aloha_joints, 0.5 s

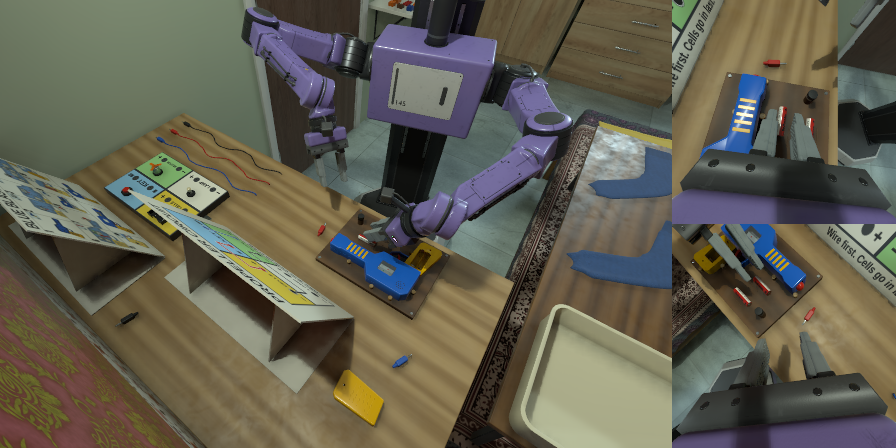R joints 130 56 59 119 85 63 1, 511 -143 116, 39 34 -85, 66 -75 0, 44. L joints 100 17 72 56 123 84 -103, 600 -5 66, -18 -64 -74, -96 27 0, 22. Torso joints 580. Base. Camera 1100 77 707, -59 -21 -78, -35 94 1
[1.739, 0.300, 1.262, 0.981, 2.147, 1.462, -1.797, 0.23, 2.276, 0.984, 1.031, 2.077, 1.476, 1.091, 0.014, 0.47, 0.580, 0.000, 0.000, 0.000]

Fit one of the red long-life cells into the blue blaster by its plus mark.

[1.689, 0.302, 1.260, 0.986, 2.145, 1.410, -1.795, 0.23, 2.276, 0.984, 1.031, 2.076, 1.476, 1.092, 0.013, 0.47, 0.580, 0.000, 0.000, 0.000]
